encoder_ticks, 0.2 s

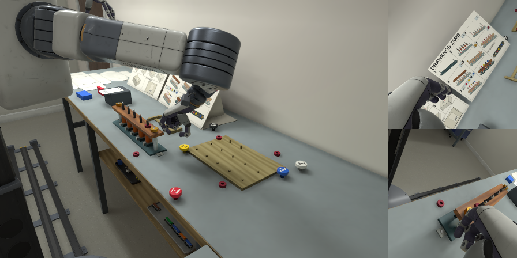R joints 75 71 -102 112 116 -56 -81, 374 -249 96, 0 1 -100, -27 96 1, 19, tips 17 23 106, 17 71 107, 6 43 74, -10 40 66, -22 39 60. L joints 95 74 -64 96 105 -85 -14, 511 377 432, 0 0 -100, -77 64 0, 96, tips 15 12 123, 21 -106 124, 4 -106 125, -13 -107 122, -28 -104 102. Torso joints 806. Base. Camera -201 -862 509, 67 61 -42, 68 -74 -1
2907,2861,891,3328,3363,1415,1126,19,17,23,106,17,71,107,6,43,74,-10,40,66,-22,39,60,3123,2890,1323,3139,3240,1085,1885,96,15,12,123,21,-106,124,4,-106,125,-13,-107,122,-28,-104,102,806,0,0,2048

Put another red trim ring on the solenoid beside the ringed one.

2871,2928,902,3281,3398,1408,1044,19,17,23,106,17,71,107,6,43,74,-10,40,66,-21,39,59,3123,2889,1323,3138,3239,1085,1885,96,15,12,123,21,-106,124,4,-106,125,-13,-107,122,-28,-104,102,806,0,0,2048
